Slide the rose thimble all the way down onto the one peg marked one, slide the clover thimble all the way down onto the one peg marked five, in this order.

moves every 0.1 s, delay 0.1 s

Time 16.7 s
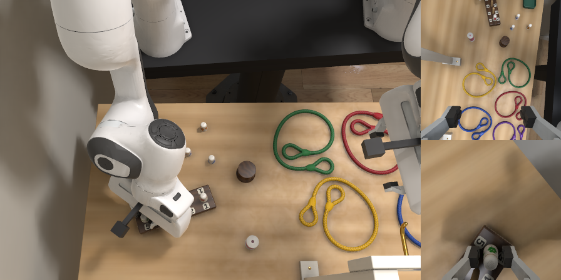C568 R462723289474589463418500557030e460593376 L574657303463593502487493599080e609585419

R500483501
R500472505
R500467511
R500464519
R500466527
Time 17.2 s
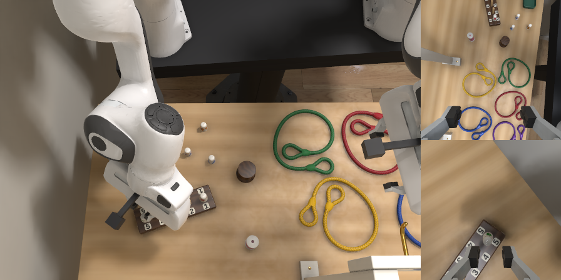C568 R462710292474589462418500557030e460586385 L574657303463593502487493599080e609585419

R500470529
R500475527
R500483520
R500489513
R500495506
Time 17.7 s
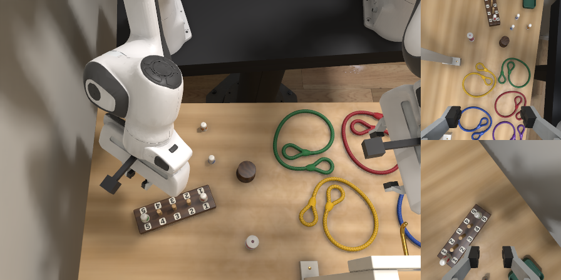C568 R462696306474589462418500557030e462577406 L574657303463593502487493599080e609585419

hold
hold
hold
R500500500
hold
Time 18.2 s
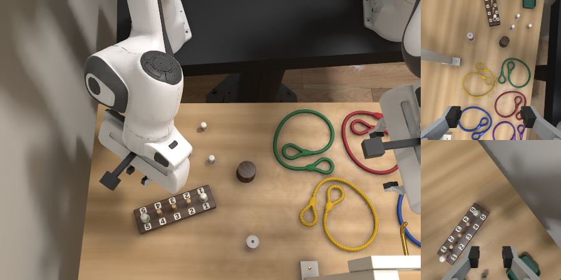C568 R462695307474589463418500557030e462576409 L574657303463593502487493599080e609585419

hold
hold
hold
hold
hold
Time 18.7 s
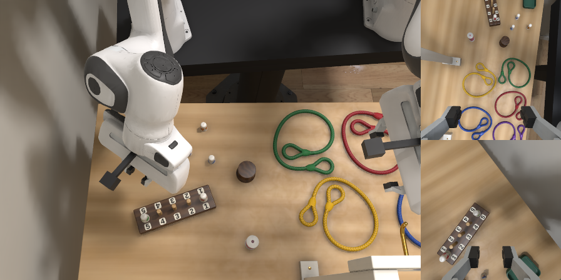C568 R462695307474589463418500557030e462576409 L574657303463593502487493599080e609585419

done
